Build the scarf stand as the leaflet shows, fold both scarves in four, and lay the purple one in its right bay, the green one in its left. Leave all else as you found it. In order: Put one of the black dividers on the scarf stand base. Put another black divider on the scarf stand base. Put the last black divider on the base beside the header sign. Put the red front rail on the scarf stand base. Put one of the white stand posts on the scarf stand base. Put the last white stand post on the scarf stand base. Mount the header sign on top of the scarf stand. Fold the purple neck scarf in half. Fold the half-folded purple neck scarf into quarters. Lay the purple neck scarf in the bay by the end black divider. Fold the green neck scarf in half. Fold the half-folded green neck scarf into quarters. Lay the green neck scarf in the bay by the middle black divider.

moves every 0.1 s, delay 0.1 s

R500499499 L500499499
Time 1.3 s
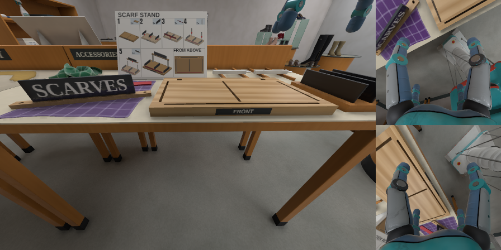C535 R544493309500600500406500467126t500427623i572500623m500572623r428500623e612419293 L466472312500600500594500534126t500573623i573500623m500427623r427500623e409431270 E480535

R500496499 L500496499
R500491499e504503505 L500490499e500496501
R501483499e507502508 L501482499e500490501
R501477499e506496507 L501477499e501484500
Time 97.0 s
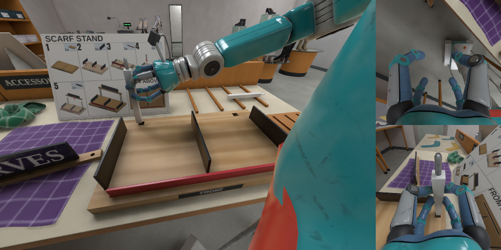C538 R459530336406529485507563577022t500483621i517500621m500518623r482500622e579491348 L385511222500600500495500600070t500542623i542500623m500458623r458500623e382472151 E452538

Ri464501471m499460463r539501465
R501499499i464501471m499460463r539501465
Ri464501471m499460463r539501465
Ri464501471m499460463r539501465
R501499500i464501471m499460463r539501465
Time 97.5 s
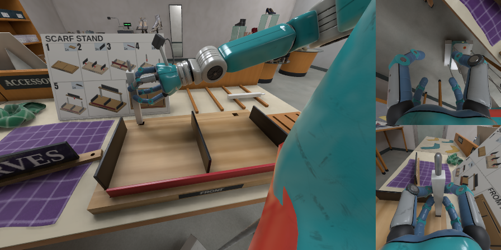C538 R461531335405526486505561579022t500483621i517500621m500518623r482500622e580494346 L385511222500600500495500600070t500542623i542500623m500458623r458500623e382472151 E452538

R501501500i464501471m499460463r539501465
R500503499i464501471m499460462r539501464
R500504499i464501471m499460462r539501464
R501504500i464501471m499460462r539501464
R501503500t500525483i464501471m499460462r539501465
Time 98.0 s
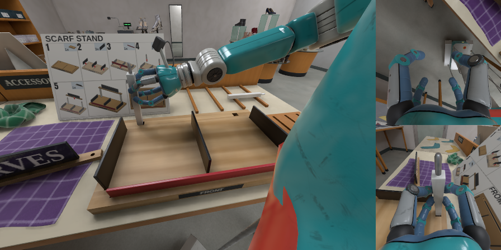C538 R461532335405526486505561579022t500483621i517500621m500518623r482500622e580495346 L385511222500600500495500600070t500542623i542500623m500458623r458500623e382472151 E452538

R500498500i464501471m498460462r539501465
R500498500i464501471m498460462r539501464
Ri464501472m498460462r539501465
Ri464501472m498460462r539501465
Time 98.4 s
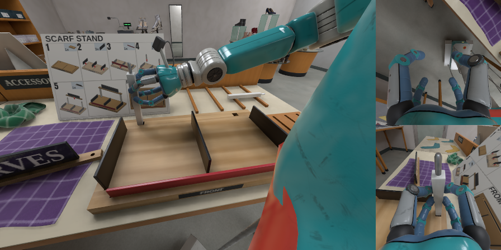C538 R461532335405526486505561579022t500483621i517500621m500518623r482500622e580494346 L385511222500600500495500600070t500542623i542500623m500458623r458500623e382472152 E452538

Ri464501472m498460462r539501465
Ri464501472m498460462r539501465
R501499499i464502472m498460462r539501465
R503499498i464502472m498460462r539501465
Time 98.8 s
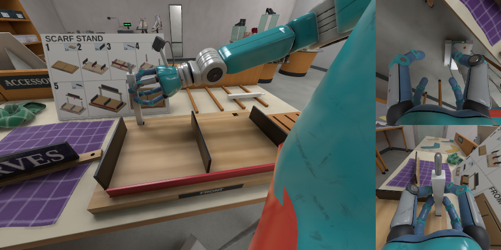C538 R461532335405526486505561579022t500483621i517500622m500518623r482500622e580494346 L385511222500600500495500600070t500542623i542500623m500458623r458500623e382472151 E452538

R504499498i464502472m498460462r539501464
R504499498i464502472m498460462r539501464
R504499497500500499500i464502472m498460462r539501464
Ri464502472m498460462r539501464
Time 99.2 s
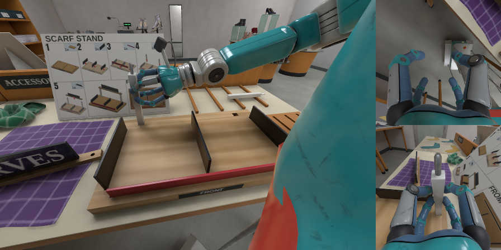C538 R462532335404526486505561579022t500483621i517500621m500518623r482500622e581495346 L385511222500600500495500600070t500542623i542500623m500458623r458500623e382472151 E452538

R501500498498500498500i464502473m498460462r539501464
R499501500497500497500i464502473m498460462r539501464
R497502501496500496500i465502473m498460462r539501464
R497502502496500495500i465502473m498460461r539501464
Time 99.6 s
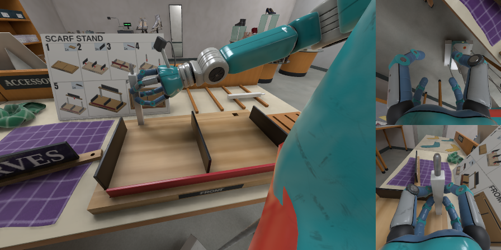C538 R462532335405527486506561579022t500483621i517500621m500518623r482500622e581494346 L385511222500600500495500600070t500542623i542500623m500458623r458500623e382472151 E452538

R497502502496500495500i465502473m498460461r539501464
R497502502496500496500i465502473m498460461r539501464
R497502502497500496500i465502473m498460461r539501464
R497501502497500496500i465502473m498460461r539501464
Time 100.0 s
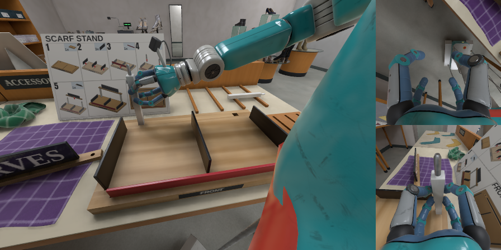C538 R460534336407532485510564576022t500483621i517500621m500518623r482500622e577490349 L385511222500600500495500600070t500542623i542500623m500458623r458500623e382472151 E452538

R497502502497500497500i465502473m498460461r539501464
R498503501498500498500i465502473m498460461r539501464
R499503500i465502473m498460461r539501464
R500502499i465502473m498460461r539501464
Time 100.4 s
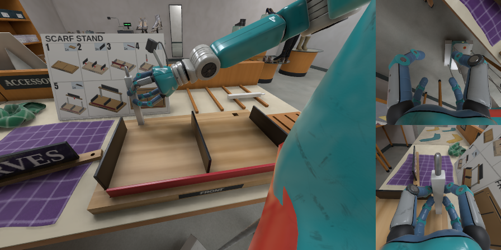C538 R458535337408535484512566574022t500483621i517500621m500518623r482500622e574488351 L385511222500600500495500600070t500542623i542500623m500458623r458500623e382472151 E452538

R501501499500499499500i465502473m498460461r539501464
Ri465502473m498460461r539501464
Ri465502473m498460460r539502463
Ri465502473m498460460r539502463
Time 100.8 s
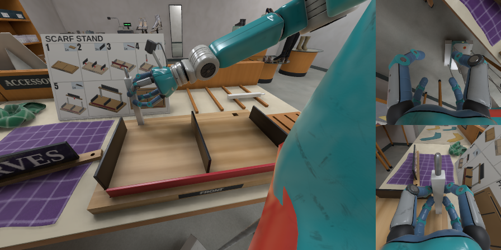C538 R458536337408536483512566574022t500483621i517500622m500518623r482500622e573486351 L385511222500600500495500600070t500542623i542500623m500458623r458500623e382472152 E452538

R501499500500500500500i465502474m498460461r539502464
Ri465502474m498460461r539502464
Ri465502473m498460460r539502463
Ri465502473m498460460r539502463
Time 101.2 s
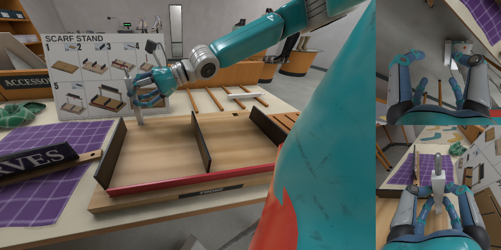C538 R458536337408536483512566574022t500483621i517500622m500518623r482500622e573486351 L385511222500600500495500600070t500542623i542500623m500458623r458500623e382472151 E452538

Rt500520488i470502480m498464470r534502473
R500499499t500508496i487501494m499484491r515501492
Rt500499500i501500500m500501500r499500500
Rt500498500i502500500m500502500r498500500
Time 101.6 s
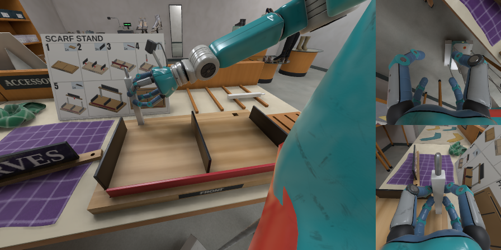C538 R458536337408536483512566574023t500482621i518500622m500518623r482500622e573487351 L385511222500600500495500600070t500542623i542500623m500458623r458500623e382472152 E452538

Rt500498500i502500500m500503500r497500500
Rt500497500i503500500m500503500r496500500
Rt500492500i508500500m500508500r492500500
Rt500490501i509500500m500509500r492500500
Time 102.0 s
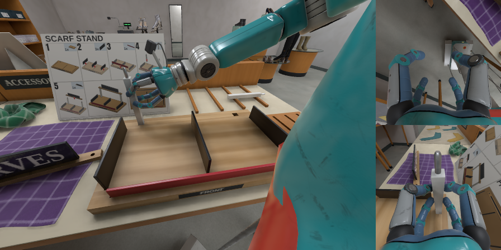C538 R458536337408536483512566574029t500479622i521500622m500521623r479500623e573487351 L385511222500600500495500600070t500542623i542500623m500458623r458500623e382472151 E452538

Rt500494501i506500501m500506500
Rt500499501m500502500r497500501
hold
Rt500501500
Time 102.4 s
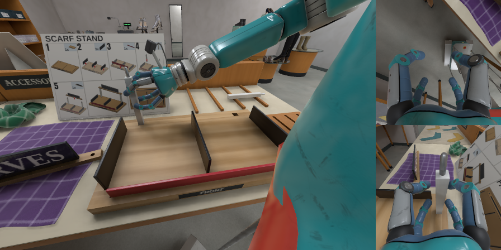C538 R458536337408536483512566574045t500470623i529500623m500529623r472500623e573487351 L385511222500600500495500600070t500542623i542500623m500458623r458500623e382472151 E452538

hold
hold
R519493503
R537488508501499500500i498500499m500499500r502500499
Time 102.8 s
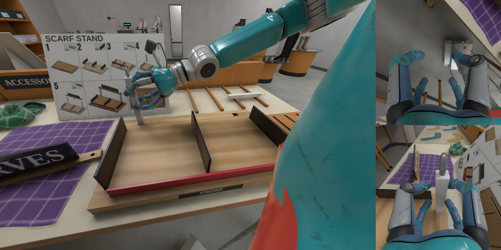C538 R458536337408536483512566574044t500472623i529500623m500529623r471500624e573487351 L385511222500600500495500600070t500542623i542500623m500458623r458500623e382472151 E452538

R546488514510494499500i499500500r502500500
R547489520521487499500
R548492524528482498500
R549495526531480497500
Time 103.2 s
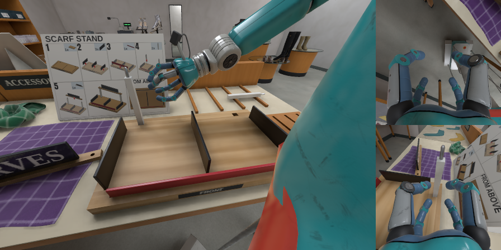C538 R476532343410540481505553584043t500472623i528500623m500528623r472500623e582467350 L385511222500600500495500600070t500542623i542500623m500458623r458500623e382472152 E452538

R550496527533479497500
R550495527533478497500
R549495527533478497500
R549496527534479497500
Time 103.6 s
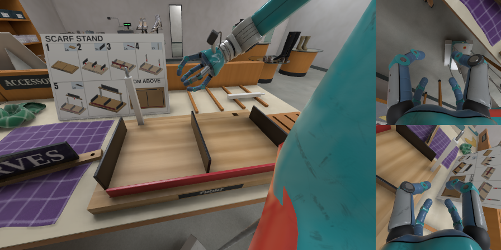C538 R494531353417551477482514597043t500472623i528500623m500528623r473500623e590453345 L385511222500600500495500600070t500542623i542500623m500458623r458500623e382472152 E452538

R550496527534479497500
R550496526533478497500
R549498526531476498500
R549501525529474498500
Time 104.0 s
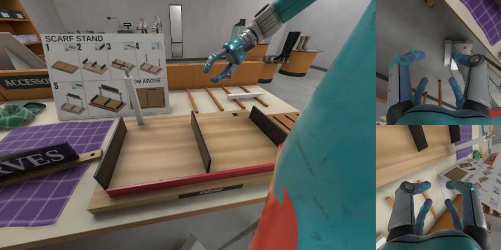C538 R519530367427567483449464578043t500472623i528500623m500528623r473500623e598447337 L385511222500600500495500600070t500542623i542500623m500458623r458500623e382472152 E452538

R550506525527470496500
R549508524525467495500
R548510523523466495500
R549511522522466495500
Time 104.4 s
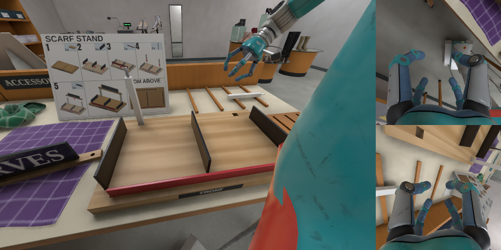C538 R540532378438577483423444529043t500472623i528500623m500528623r473500623e599446336 L385511222500600500495500600070t500542623i542500623m500458623r458500623e382472152 E452538

R550511522523465494500
R549511522523465494500
R549510523523465494500
R548511522523466495500
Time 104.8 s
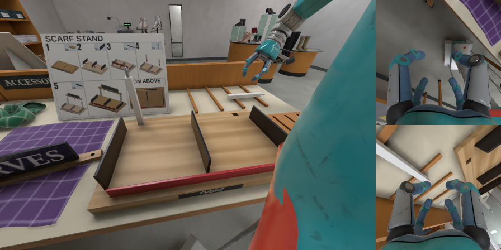C538 R562538388453587483419450468043t500472623i528500623m500528623r473500623e598449338 L385511222500600500495500600070t500542623i542500623m500458623r458500623e382472151 E452538

R545513521521469495500
R538515519518473496500
R525517514511484497500
R513518509
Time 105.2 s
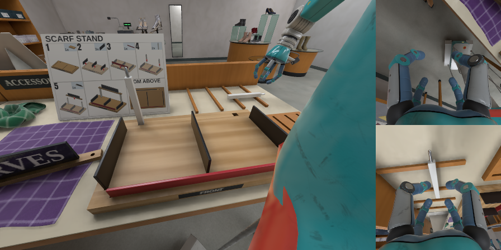C538 R581544397465593492442472423043t500472623i528500623m500528623r473500623e596454341 L385511222500600500495500600070t500542623i542500623m500458623r458500623e382472152 E452538

R505511505
R501503501500500500500
R500499499
hold
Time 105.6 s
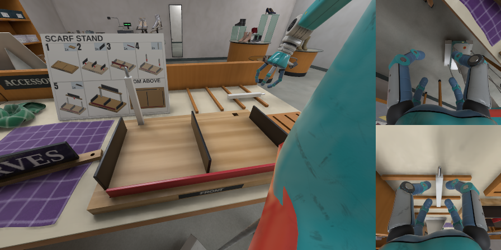C538 R584550400466594494446475420043t500472623i528500623m500528623r473500623e594459343 L385511222500600500495500600070t500542623i542500623m500458623r458500623e382472151 E452538

hold
R489506498
R478513496
R473517496
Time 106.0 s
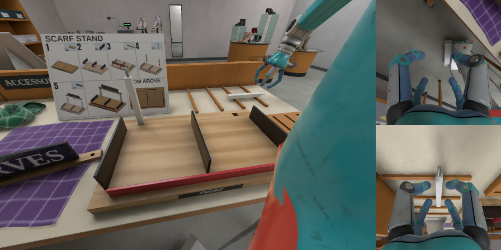C538 R584550400466594494446476420043t500472623i528500623m500528623r473500623e594459343 L385511222500600500495500600070t500542623i542500623m500458623r458500623e382472151 E452538

R475517496501501500500
R481517497
R487517497
R493513498
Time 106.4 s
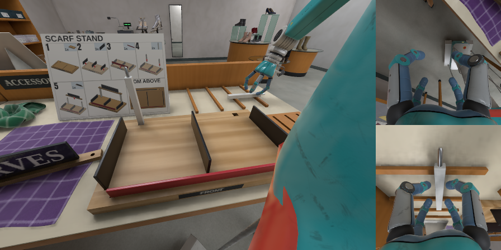C538 R572558398466594495445476420043t500472623i528500623m500528623r473500623e592462345 L385511222500600500495500600070t500542623i542500623m500458623r458500623e382472152 E452538

R497507500
R499502500
hold
hold
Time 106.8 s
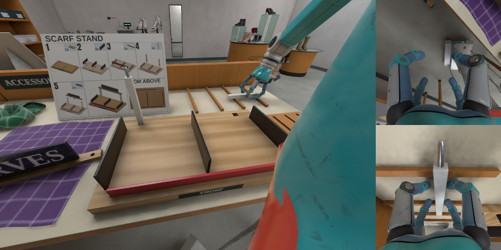C538 R570563398466594495445476420043t500472623i528500623m500528623r473500623e591464346 L385511222500600500495500600070t500542623i542500623m500458623r458500623e382472151 E452538

Rt500508500i491500500m500492500r509500500
Rt500511500i488500500m500488500r513500500
Rt500511500i487500500m500488500r512500500
Rt500505500i494500499m500494499r507500499
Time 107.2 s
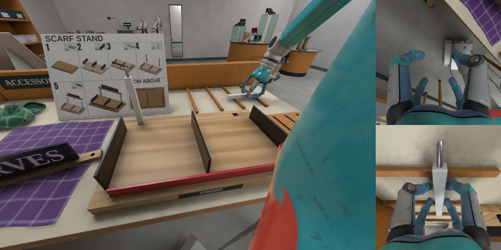C538 R570563398466594495445476420032t500478623i522500624m500523623r478500624e591464346 L385511222500600500495500600070t500542623i542500623m500458623r458500623e382472151 E452538

Rt500506497i490500495m500490495r511500494
Rt500518489i473500483m500473483r528500482
Rt500527481i462500469m500462470r539500468
Rt500528480i460500466m500460467r540500465
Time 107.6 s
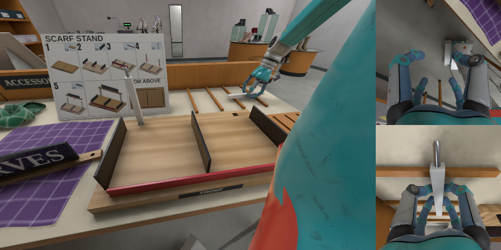C538 R570563398466594495445476420025t500481623i519500624m500520623r482500624e591464346 L385511222500600500495500600070t500542623i542500623m500458623r458500623e382472151 E452538

Rt500528479i460500465m500460465r540500463
Rr541500463
Rm500459464
Rt500527480
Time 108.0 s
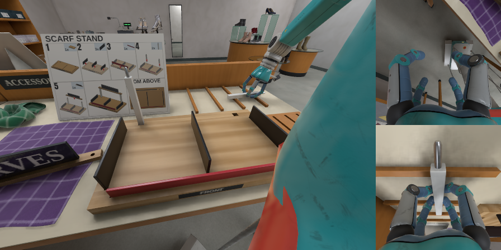C538 R570563398466594495445476420022t500483622i517500622m500519623r483500623e591464346 L385511222500600500495500600070t500542623i542500623m500458623r458500623e382472152 E452538

hold
R501491499
R501478499
R499468498497504501500
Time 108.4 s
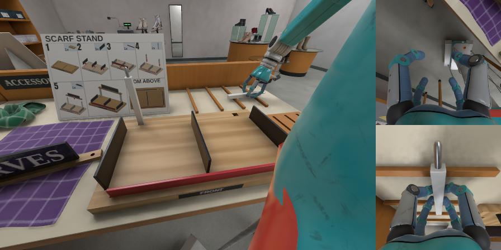C538 R570562397466594495445476420022t500483621i517500622m500519623r483500623e591463345 L385511222500600500495500600070t500542623i542500623m500458623r458500623e382472151 E452538

R495468493492512502500
R491472488486522504500
R488475484480531505500
R486477481475537506500
